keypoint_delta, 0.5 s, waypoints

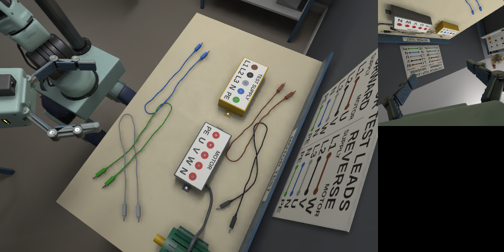R -208 370 212, 93 31 21, -22 2 98, 138. Base. Camera 700, -5 94 35, 100 5 0

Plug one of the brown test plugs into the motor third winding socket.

R625537539477535555488538456 B500500500
